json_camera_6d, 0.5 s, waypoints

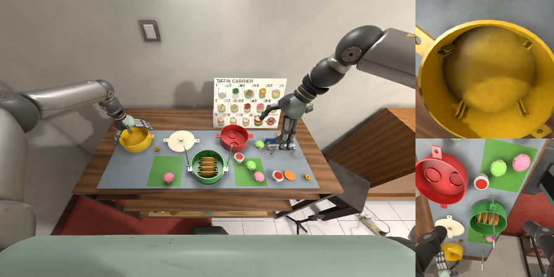R 244 -44 556, -38 60 71, 25 80 -54, 96, tips 0 -57 145, 23 100 131, 0 56 146, -23 102 129. L -417 -18 804, 5 58 81, -82 49 -30, 126, tips 0 99 129, 23 -97 132, 0 -97 132, -23 -96 132. Base. Head 0 52. Camera 695, 0 -61 -79
{"right": {"position": [0.244, -0.044, 0.556], "rotation": [0.892, 0.028, 0.452, 0.249, 0.803, -0.541], "gripper": 0.096, "thumb": [0.000, -0.057, 0.145], "index": [0.023, 0.100, 0.131], "middle": [0.000, 0.056, 0.146], "ring": [-0.023, 0.102, 0.129]}, "left": {"position": [-0.417, -0.018, 0.804], "rotation": [0.576, 0.648, -0.498, -0.816, 0.492, -0.303], "gripper": 0.126, "thumb": [0.000, 0.099, 0.129], "index": [0.023, -0.097, 0.132], "middle": [0.000, -0.097, 0.132], "ring": [-0.023, -0.096, 0.132]}, "base": [0.000, 0.000, 0.000], "head": [-0.001, 0.907]}

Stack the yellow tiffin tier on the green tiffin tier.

{"right": {"position": [0.244, -0.044, 0.556], "rotation": [0.891, 0.029, 0.452, 0.249, 0.803, -0.541], "gripper": 0.097, "thumb": [0.000, -0.058, 0.145], "index": [0.023, 0.103, 0.128], "middle": [0.000, 0.056, 0.146], "ring": [-0.023, 0.102, 0.129]}, "left": {"position": [-0.417, -0.012, 0.812], "rotation": [0.576, 0.650, -0.496, -0.816, 0.493, -0.302], "gripper": 0.126, "thumb": [0.000, 0.093, 0.133], "index": [0.023, -0.092, 0.134], "middle": [0.000, -0.092, 0.134], "ring": [-0.023, -0.091, 0.135]}, "base": [0.000, 0.000, 0.000], "head": [0.001, 0.907]}
